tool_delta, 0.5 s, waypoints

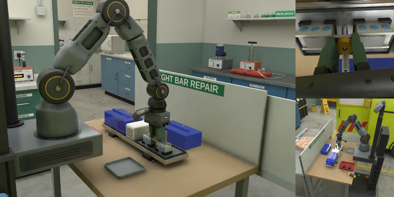R 43 420 1109, 0 100 0, -69 0 72, 23. Base. Camera 513, 0 23 97, 100 -2 0

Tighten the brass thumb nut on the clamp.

R500500500500500442511 B500500500
